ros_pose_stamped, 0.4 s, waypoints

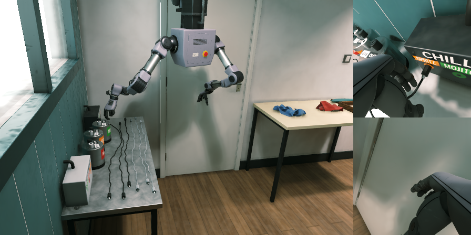R 182 -287 95, 0 1 -100, 100 7 0, 96, tips 15 -12 123, 26 105 124, 5 106 125, -16 106 122, -40 102 103. L 247 581 107, 15 -10 -98, 55 -82 17, 34, tips 15 -22 124, 23 -72 125, 5 -71 125, -11 -40 66, -27 -37 60. Base. Camera -1575 1177 878, 77 -51 -38, -55 -84 3
right_pose: {position: {x: 0.1822, y: -0.2870, z: 0.0947}, orientation: {x: -0.682, y: -0.732, z: -0.006, w: 0.003}}
right_gripper: {position: 0.0960}
right_thumb: {thumb_x: 0.0151, thumb_y: -0.0121, thumb_z: 0.1230}
right_index: {index_x: 0.0259, index_y: 0.1055, index_z: 0.1244}
right_middle: {middle_x: 0.0050, middle_y: 0.1064, middle_z: 0.1253}
right_ring: {ring_x: -0.0161, ring_y: 0.1063, ring_z: 0.1217}
right_little: {little_x: -0.0397, little_y: 0.1021, little_z: 0.1031}
left_pose: {position: {x: 0.2466, y: 0.5806, z: 0.1068}, orientation: {x: 0.952, y: 0.293, z: 0.057, w: 0.072}}
left_gripper: {position: 0.0344}
left_thumb: {thumb_x: 0.0152, thumb_y: -0.0221, thumb_z: 0.1242}
left_index: {index_x: 0.0227, index_y: -0.0716, index_z: 0.1253}
left_middle: {middle_x: 0.0050, middle_y: -0.0714, middle_z: 0.1251}
left_ring: {ring_x: -0.0113, ring_y: -0.0398, ring_z: 0.0660}
left_little: {little_x: -0.0270, little_y: -0.0374, little_z: 0.0599}
base: {forward: 0.0000, left: 0.0000, turn_left: 0.000}

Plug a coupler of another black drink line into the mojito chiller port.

right_pose: {position: {x: 0.1821, y: -0.2866, z: 0.0947}, orientation: {x: -0.682, y: -0.732, z: -0.007, w: 0.004}}
right_thumb: {thumb_x: 0.0150, thumb_y: -0.0120, thumb_z: 0.1231}
right_index: {index_x: 0.0259, index_y: 0.1054, index_z: 0.1244}
right_middle: {middle_x: 0.0050, middle_y: 0.1063, middle_z: 0.1253}
right_ring: {ring_x: -0.0161, ring_y: 0.1062, ring_z: 0.1218}
right_little: {little_x: -0.0397, little_y: 0.1020, little_z: 0.1032}
left_pose: {position: {x: 0.2576, y: 0.5382, z: 0.0919}, orientation: {x: 0.995, y: 0.075, z: 0.034, w: 0.054}}
left_gripper: {position: 0.0343}
left_thumb: {thumb_x: 0.0152, thumb_y: -0.0219, thumb_z: 0.1240}
left_index: {index_x: 0.0228, index_y: -0.0715, index_z: 0.1253}
left_middle: {middle_x: 0.0050, middle_y: -0.0719, middle_z: 0.1249}
left_ring: {ring_x: -0.0115, ring_y: -0.0406, ring_z: 0.0656}
left_little: {little_x: -0.0269, little_y: -0.0373, little_z: 0.0594}
base: {forward: 0.0000, left: 0.0001, turn_left: 0.000}
